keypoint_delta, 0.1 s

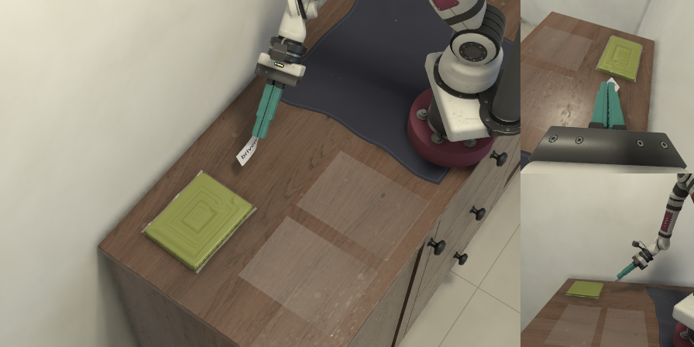R -30 1311 922, -32 65 -69, -91 -3 41, 1. Camera 1415, -2 85 53, 100 2 0

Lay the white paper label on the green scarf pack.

R467493465498498498506498494
